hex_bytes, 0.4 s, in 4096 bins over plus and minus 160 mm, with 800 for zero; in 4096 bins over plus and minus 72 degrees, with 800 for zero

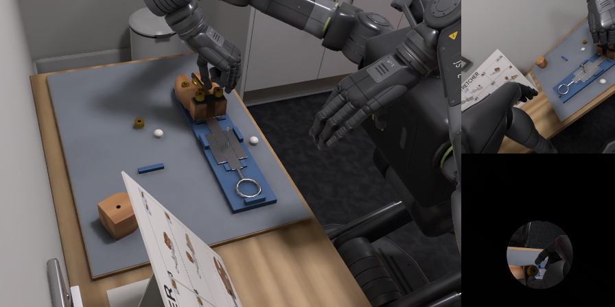R 31 617 826, 0 100 -1, 98 0 -18, 14, tips 15 27 124, 15 67 125, 7 44 74, -10 41 66, -21 39 60. L 238 509 597, 0 100 0, 95 0 30, 96, tips 15 12 123, 21 -106 124, 4 -106 125, -13 -107 122, -28 -104 102. Camera 718, 6 70 71, 100 -9 0

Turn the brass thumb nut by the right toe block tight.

7FA8098507FE801576DAF8008008008008008008008008008008008008008008007FA802800800800800000800800800800800800800800800800800800800800800
